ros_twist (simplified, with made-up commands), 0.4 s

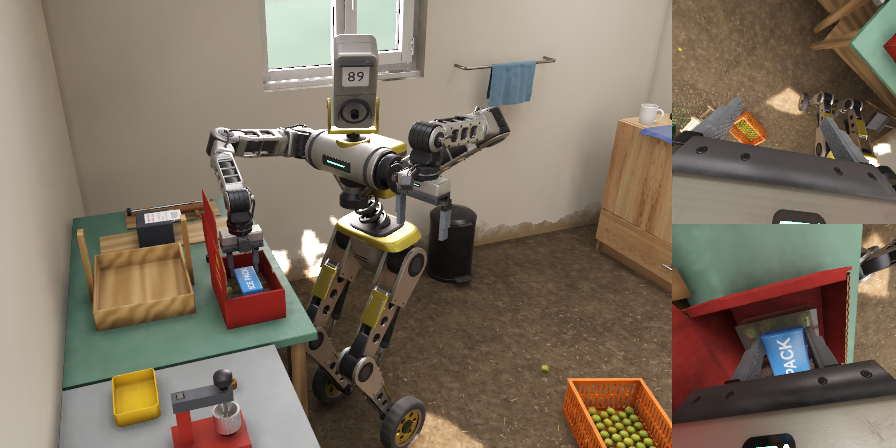R 472 3 69, 0 0 -100, -91 41 0, 55. L 311 482 310, 0 0 -100, 0 -100 0, 110. Base. Camera 1307 1242 909, -62 -65 -43, -72 70 -1

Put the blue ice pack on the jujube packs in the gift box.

right_twist: {linear: {x: -0.001, y: 0.000, z: -0.039}, angular: {x: 0.00, y: -0.02, z: 0.00}}
right_gripper: {position: 0.070}
left_twist: {linear: {x: 0.000, y: 0.000, z: 0.000}, angular: {x: 0.00, y: 0.00, z: 0.00}}
left_gripper: {position: 0.110}
cmd_vel: {linear: {x: 0.000, y: 0.000}, angular: {z: 0.000}}
